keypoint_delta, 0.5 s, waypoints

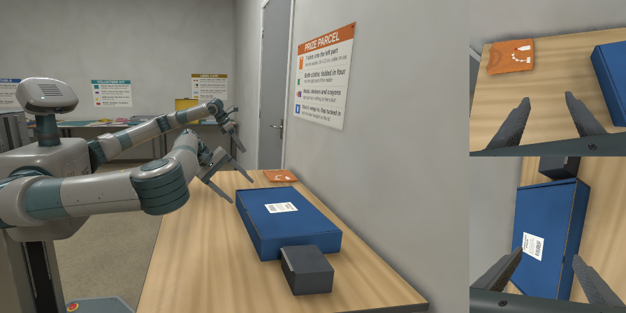R 23 361 879, 70 71 12, -70 71 -13, 94. L 41 313 1334, 54 84 10, 18 0 -98, 66. Base. Camera 1302, 0 26 97, 100 -1 0

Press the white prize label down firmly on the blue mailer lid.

R472446463523477505476525496 L500500500511499438489499560 B500500500
